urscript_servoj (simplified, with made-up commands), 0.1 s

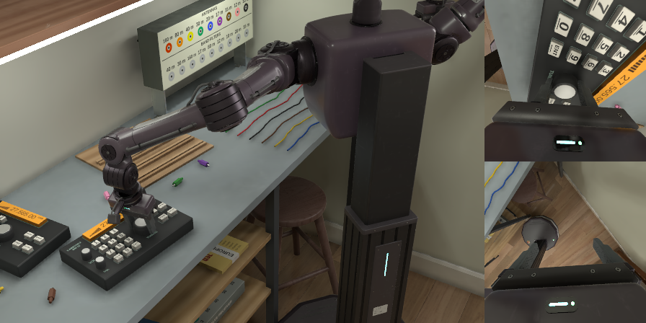R joints 16 136 -6 125 -72 43 123, 325 -393 330, 0 0 -100, 0 -100 0, 110. L joints 81 139 -112 90 -62 23 1, 36 621 57, 22 -18 -96, 64 77 0, 49. Torso joints 804. Base. Camera -1244 736 1038, 81 -25 -53, -31 -95 -3
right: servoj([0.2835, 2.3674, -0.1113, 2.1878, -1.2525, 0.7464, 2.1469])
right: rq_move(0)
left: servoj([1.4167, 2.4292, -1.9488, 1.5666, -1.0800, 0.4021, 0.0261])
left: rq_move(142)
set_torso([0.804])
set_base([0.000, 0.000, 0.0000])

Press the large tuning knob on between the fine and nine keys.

right: servoj([0.2840, 2.3669, -0.1125, 2.1878, -1.2523, 0.7458, 2.1463])
left: servoj([1.4164, 2.4307, -1.9491, 1.5681, -1.0804, 0.4007, 0.0266])
left: rq_move(108)
set_base([0.000, 0.000, -0.0001])
